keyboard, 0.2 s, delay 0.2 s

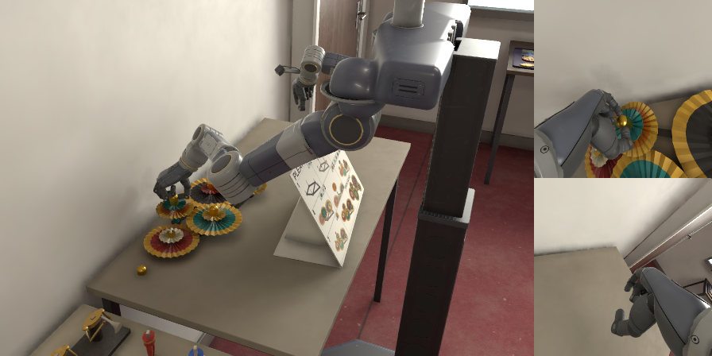R 113 734 1743, 0 100 -1, -16 1 99, 22, tips 17 21 106, 17 73 107, 7 43 74, -10 40 66, -21 39 60. L -273 854 1331, 1 100 0, 100 -1 1, 11, tips 18 -28 106, 18 -65 107, 6 -44 68, -10 -40 60, -21 -40 55. Base. Camera 1735, 0 50 86, 100 0 0

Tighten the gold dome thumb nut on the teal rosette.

L> a1 w1 e18 x11 middle 0 0 -2 ring 0 -1 -2 little 0 -1 -1
